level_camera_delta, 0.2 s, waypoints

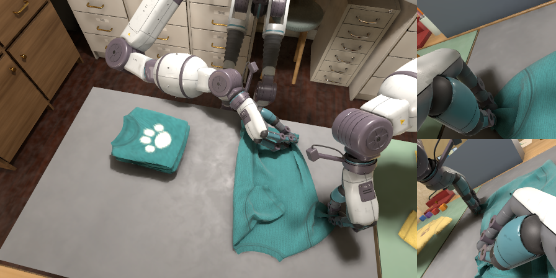R 238 660 384, 90 38 -19, -20 -4 -98, 0, tips 22 53 153, 30 65 155, 5 61 155. L 327 673 160, -1 100 0, -32 0 95, 0, tips 21 -47 154, 31 -64 155, 5 -61 153. Base. Camera 694, 0 87 50, 100 0 0

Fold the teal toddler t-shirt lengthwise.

R499500497500500500500t500514495i499488495m501494497 L499493498498503493500t505464484i497525488m501508495 B500500500
